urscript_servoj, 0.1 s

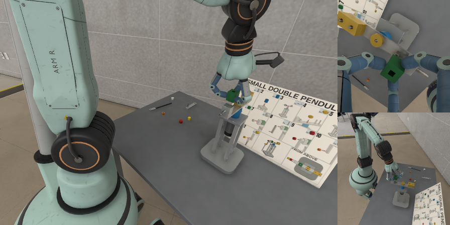R joints 37 -13 113 19 57 138, 337 -187 310, 31 -3 -95, -95 4 -31, 28, tips 0 -22 132, 20 10 132, -19 10 132. Torso joints 183. Base. Camera -110 -336 529, 61 56 -56, 70 -72 4
servoj([0.6515, -0.2343, 1.9791, 0.3293, 0.9954, 2.4084])
rq_move(205)
set_thumb([0.000, -0.022, 0.132])
set_index([0.020, 0.010, 0.132])
set_middle([-0.019, 0.010, 0.132])
set_torso([0.183])
set_base([0.000, 0.000, 0.0000])

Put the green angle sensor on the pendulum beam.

servoj([0.6471, -0.2310, 1.9930, 0.3284, 0.9768, 2.4033])
rq_move(233)
set_thumb([0.000, -0.020, 0.131])
set_index([0.008, 0.009, 0.126])
set_middle([-0.007, 0.008, 0.126])
